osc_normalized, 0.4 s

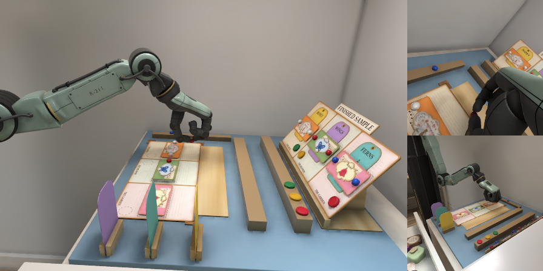R 645 16 64, 4 0 -100, 100 6 4, 0, tips 22 41 129, 25 68 131, 8 52 81, -13 50 71. Camera 440 -684 378, 30 88 -37, 95 -31 4

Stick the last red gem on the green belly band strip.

[-0.398, -0.450, -0.015, -0.001, 0.005, -0.049, 1.00, 0.000, 0.000, 0.000, 0.000, 0.000, 0.000, 0.000, 0.000, 0.000, 0.000, 0.000, 0.000]
